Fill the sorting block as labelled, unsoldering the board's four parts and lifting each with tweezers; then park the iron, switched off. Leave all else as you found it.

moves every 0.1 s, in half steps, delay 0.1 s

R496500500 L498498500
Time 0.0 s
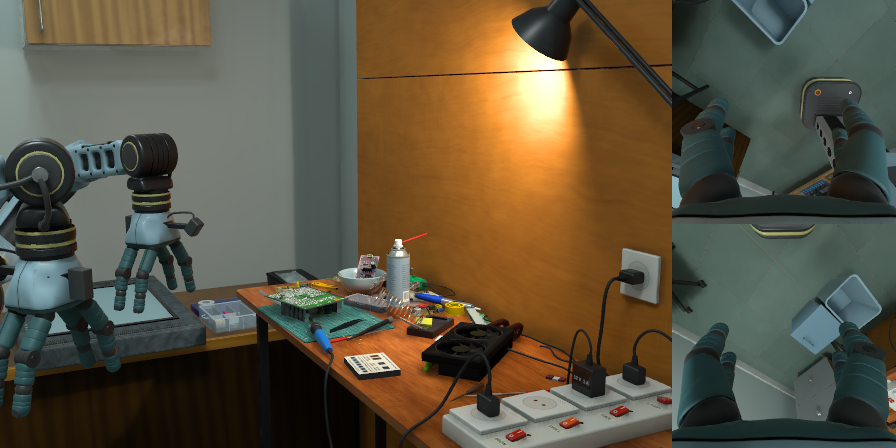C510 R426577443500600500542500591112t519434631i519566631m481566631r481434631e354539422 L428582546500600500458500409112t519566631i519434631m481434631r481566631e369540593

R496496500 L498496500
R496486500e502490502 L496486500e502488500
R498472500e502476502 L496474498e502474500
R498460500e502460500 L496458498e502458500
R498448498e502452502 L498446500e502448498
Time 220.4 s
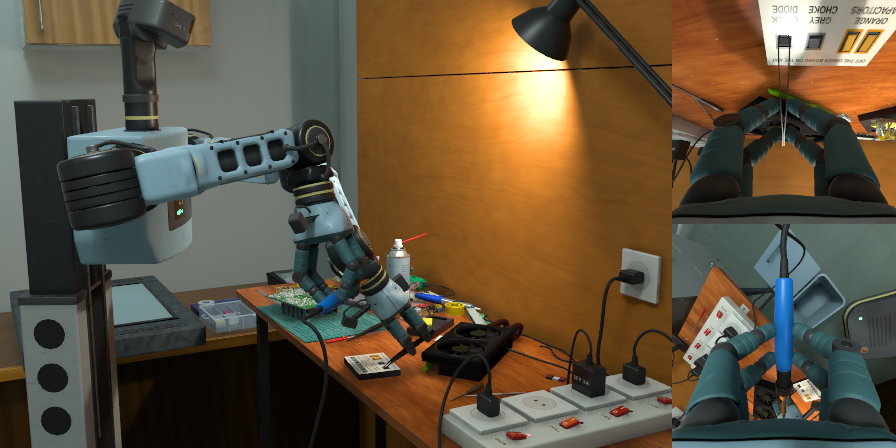C510 R500576519520596483409525532013t518486631i519515630m481515630r481485630e428531483 L536617590555582516472500596005t519510631i519489632m481491631r481508631e481541647

hold
hold
Lt500500499i500501500m500502499r500498499
Lm500504498r500497498
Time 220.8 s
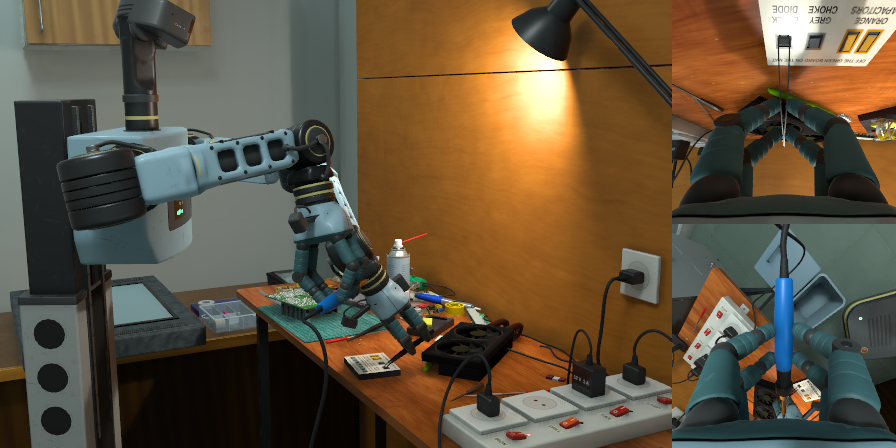C510 R500576519520596483409525532013t518486631i519515630m481515630r481485630e428531483 L536617590555582516472500596003t519510631i519490631m481492631r481508631e481541647

Li500502499m500505497r500496497
Li500504499m500507497r500494497
Lt500498500i500505498m500508496r500492497
Lt500497500r500493497
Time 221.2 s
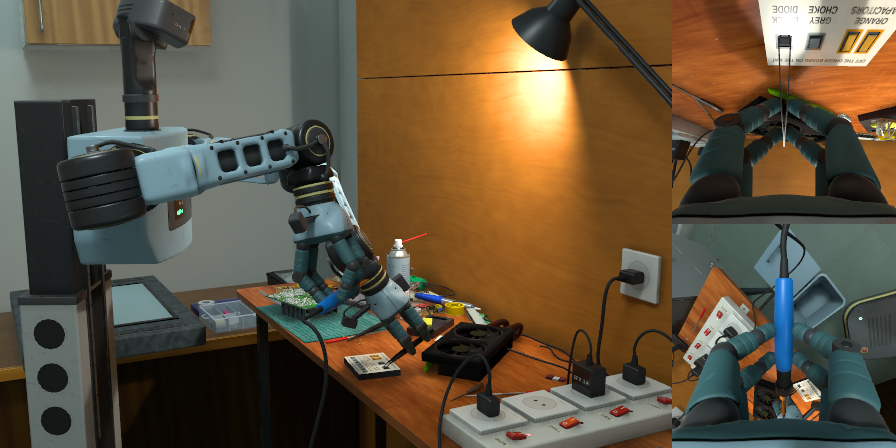C510 R500576519520596483409525532013t518486631i519515630m481515630r481485630e428531483 L536617590555582516472500596004t519511631i519490631m481492630r481508630e481541647

hold
hold
hold
hold
hold
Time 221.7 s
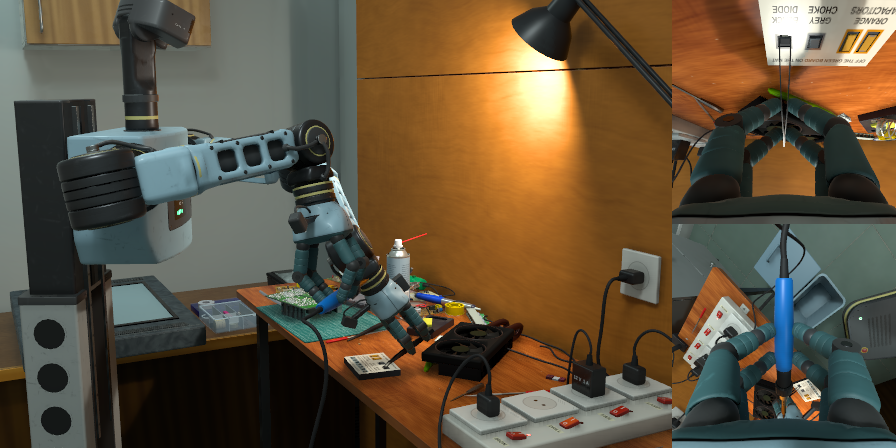C510 R500576519521596483409525532013t518486631i519515630m481515630r481485630e428531483 L536617590555582516472500596003t519510632i519490631m481492630r481508630e481541647

L500498502
L502498500
hold
hold
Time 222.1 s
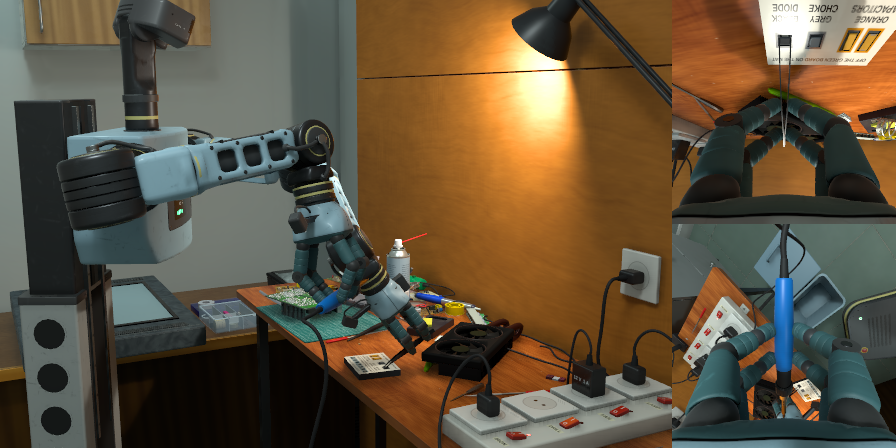C510 R500576519521596483409525532013t518486631i519515630m481515630r481485630e428531483 L537617590555582516472500596003t519510632i519490631m481492630r481508630e481541647

hold
Lt500505500i500496500m500502500r500497500
Lt500506499m500504499r500495499
Li500496499m500505499
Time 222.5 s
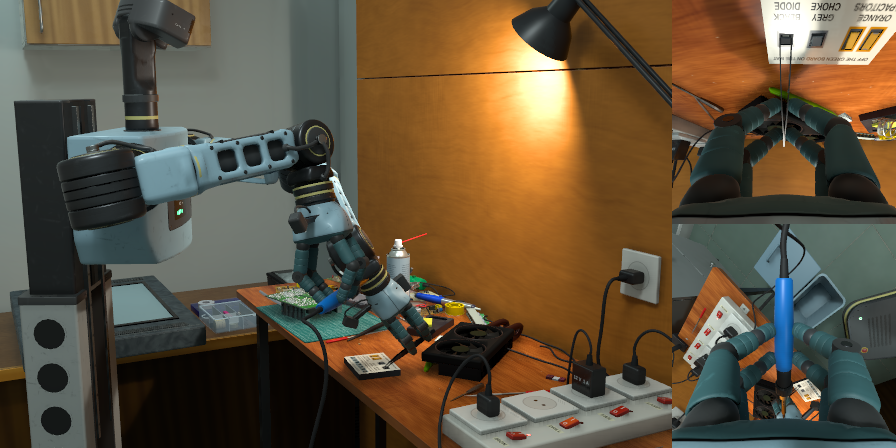C510 R500576519521596483409525532013t518486631i519515630m481515630r481485630e428531483 L537617590555582516472500596007t519512632i519489631m481492631r481509631e480541646

Lt500504500i500498500r500493498
Lt500500501m500507498r500492497
Li500501501m500508497
hold
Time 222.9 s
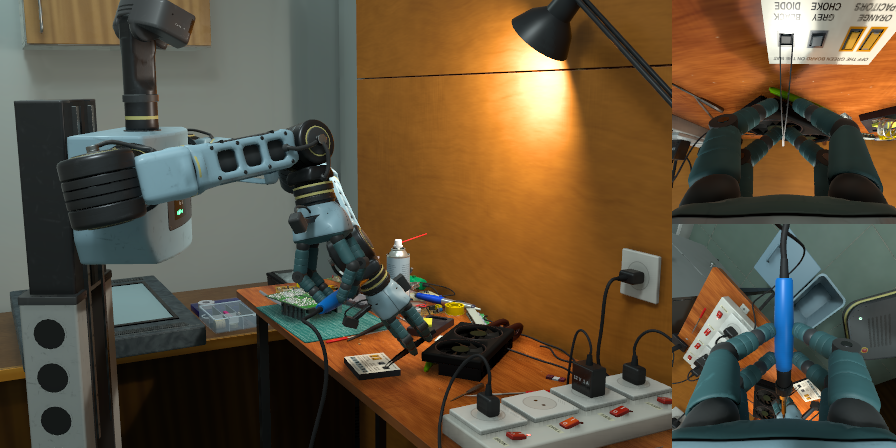C510 R500576519520596483409525532013t518486631i519515630m481515630r481485630e428531483 L537617590555582516472500596014t519516632i519486631m481492631r481508631e480541646

hold
hold
L490488501
L482474498
L474462495
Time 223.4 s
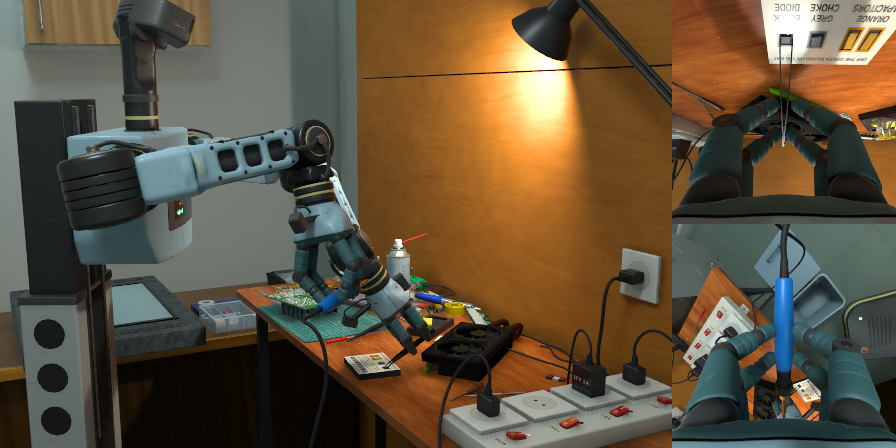C510 R500576519520596483409525532013t518486631i519515630m481515630r481485630e428531483 L536616589555582516472500596011t519515632i519487632m481492631r481508631e481541646

L470456495
L456454497
L444452499
L441460501
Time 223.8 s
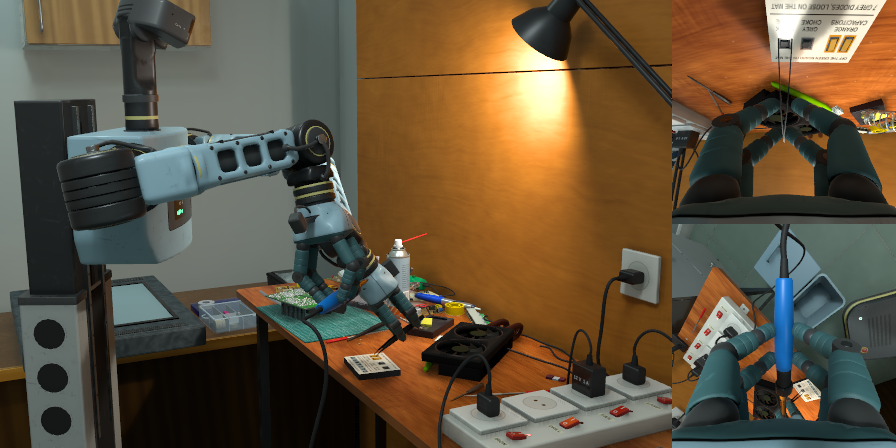C510 R500576519520596483409525532013t518486631i519515630m481515630r481485630e428531483 L530609588555582515472500596011t519515632i519487632m481492631r481508631e481536648

L449472504
L467484504
hold
hold
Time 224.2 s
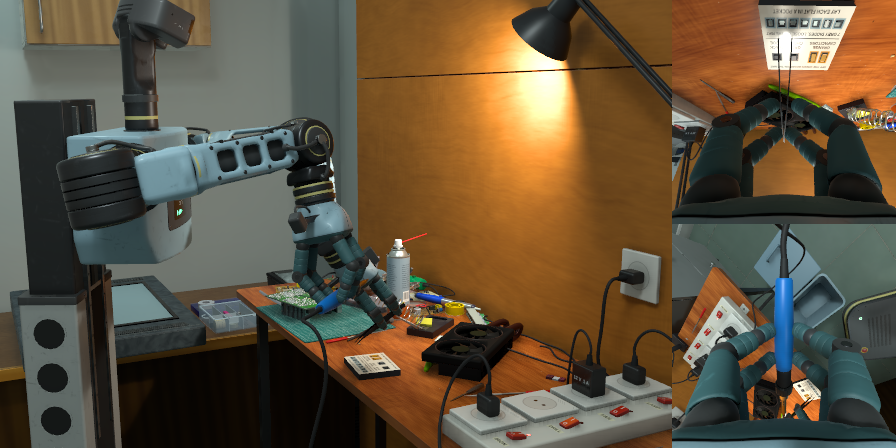C510 R500576519521596483409525532013t518486631i519515630m481515630r481485630e428531483 L522604589555582515472500596011t519515632i519487632m481492631r481508631e481530650

hold
B500500501
B502501510
B505502527
B507503544
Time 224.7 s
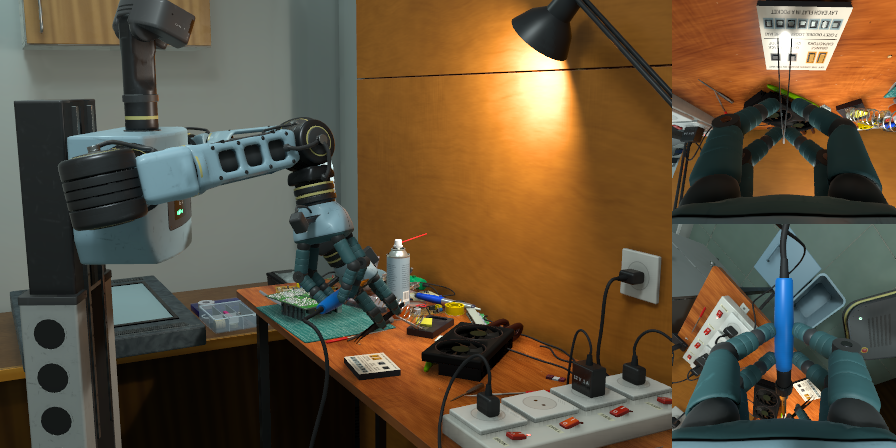C510 R501576520521596483408525531013t518486631i519515630m481515630r481485630e430531484 L522604590555582516471500596011t519515632i519487632m481492631r481508631e481530651

B509504556
B510504562
B510504559
B509503549
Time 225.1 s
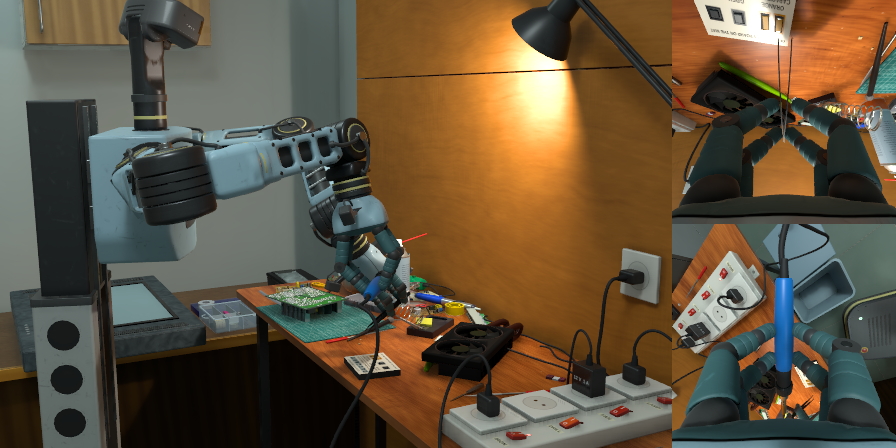C510 R518576539523596487405525517013t518486631i519515630m481515630r481485630e452531492 L528604611552582524457500590011t519515632i519487632m481492631r481508631e477530665

B506502534
B502501516
hold
R494496499500500498500
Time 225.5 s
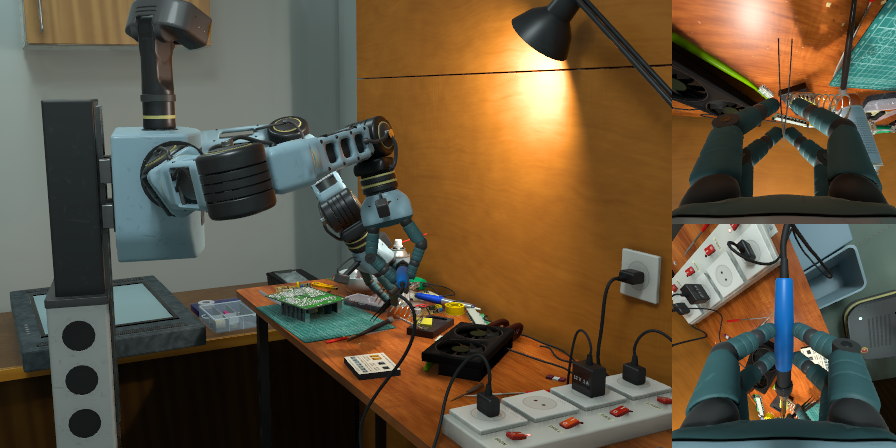C510 R527576553524596489403525507013t518486631i519515630m481515630r481485630e467532499 L530604626549582530448500585011t519515632i519487632m481492631r481508631e474530674

R498498502
hold
hold
hold
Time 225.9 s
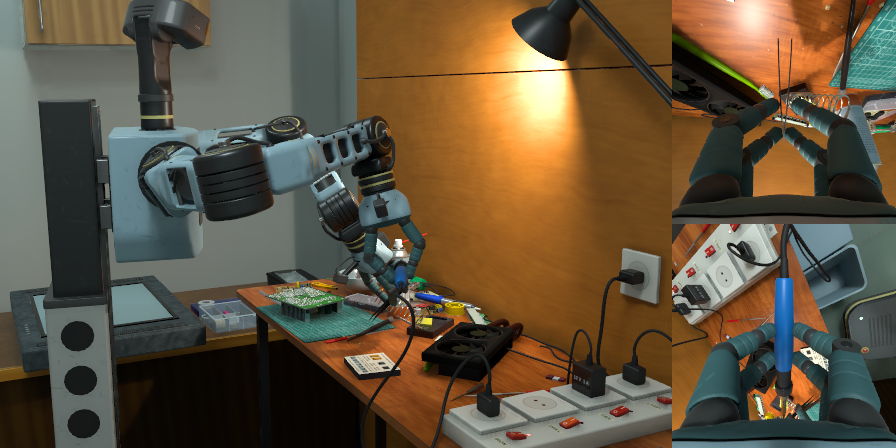C510 R527576553525596489404526507013t518486631i519515630m481515630r481485630e467531499 L529604625549582530448500585011t519515632i519487632m481492631r481508631e473530674

L496498500
hold
Rt501525487i499461472m499461474r499538474
Ri499461472m499461474r499538474
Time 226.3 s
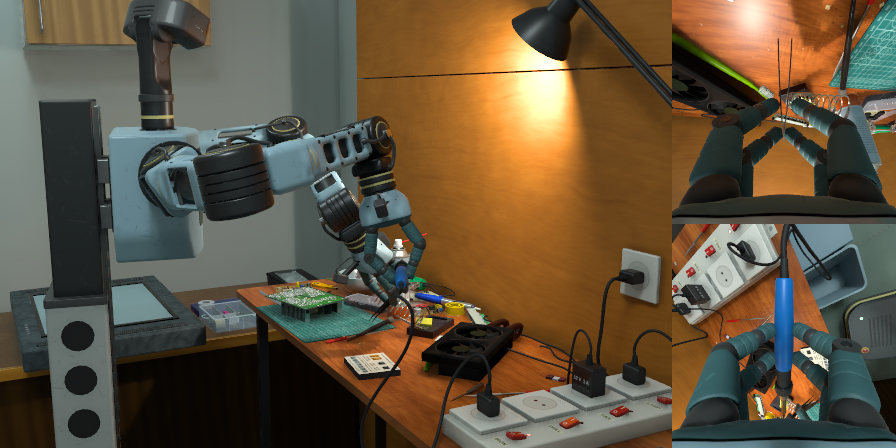C510 R527576553525596489404526507013t519486631i519515630m481515630r481484630e467532499 L529604625549582530448500585011t519515632i519487632m481492631r481508631e474530674

Ri499461472m499461474r499538474
Ri499461472m499461474r499538474
Ri499461472m499461474r499538474
Ri499461472m499461474r499538474 L495494505500496500500
L492474517498476504500
L488454533495454505500
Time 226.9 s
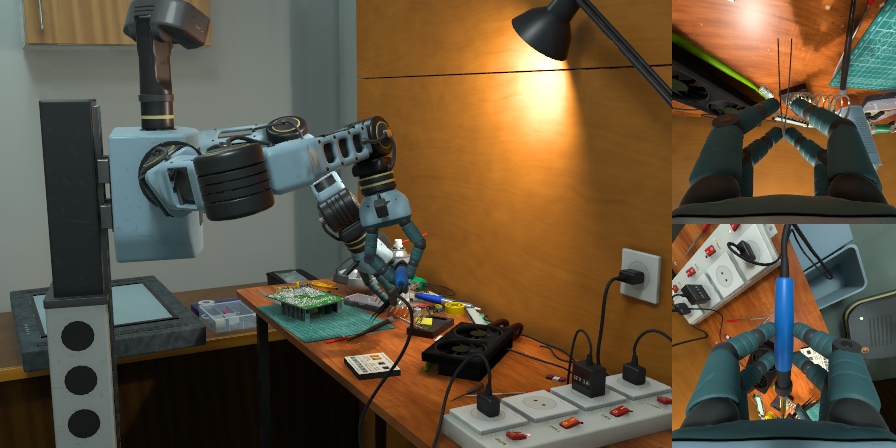C510 R527576553525596489404526507013t519486631i519515630m481515630r481484630e467532499 L529604625549582530447500585011t519515632i519487632m481492631r481508631e474530674

L483440546491434507500
L478438554489422509500
L475444556487416509500
L473452555487414509500
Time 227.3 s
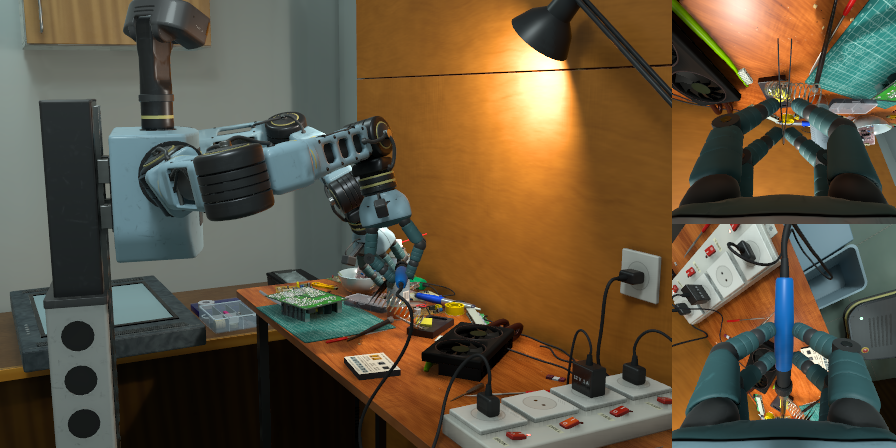C510 R527576553525596489404526507013t519486631i519515630m481515630r481484630e467532499 L526595632533585540422501562011t519515632i519488632m481492631r481508631e473527676

L472462553487412507500
L470470551485412504500
L468480551486412502500
L466486550486412500500
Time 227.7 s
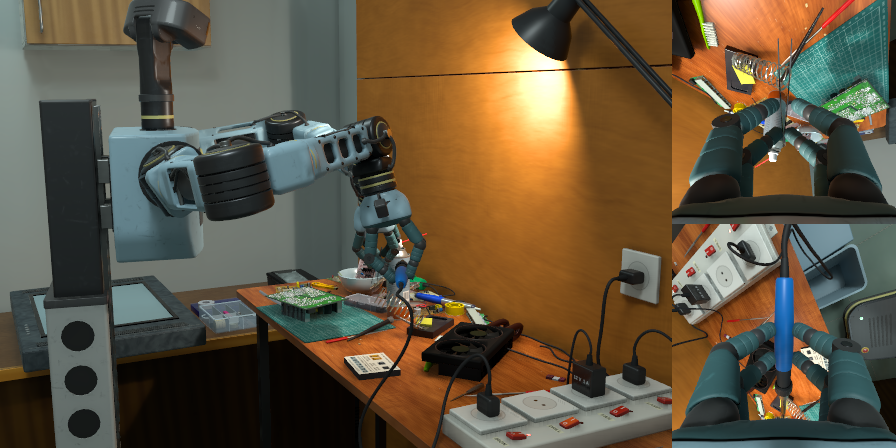C510 R527576553525596489404526507013t519486631i519515630m481515630r481484630e467532499 L521588642507590543401501514011t519515632i519488632m481492631r481508631e473527679

L466494548486412498500
L465500544486414496500
L465506542487414494500
L465512540487414492500
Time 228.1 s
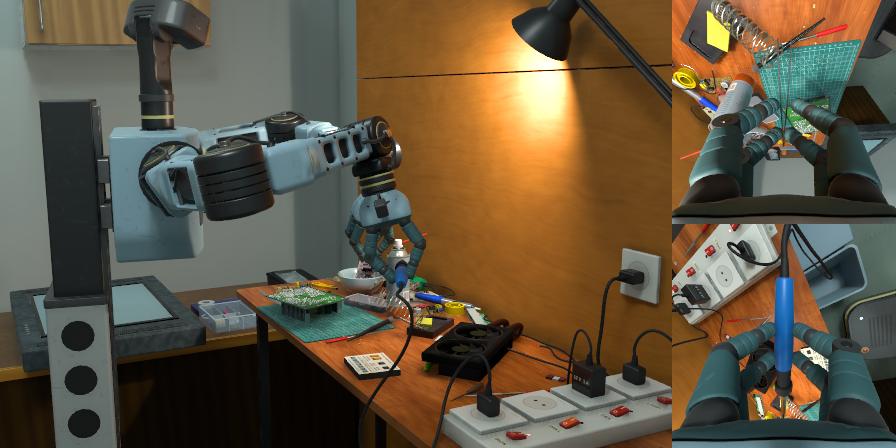C510 R527576553525596489404526507013t519486631i519515630m481515630r481484630e466532499 L516587650487594532408501462011t519515632i519488632m481492631r481508631e471528689

L465518538489414491500
L466524534489414491500
L468530529491414489500
L469536525493414487500
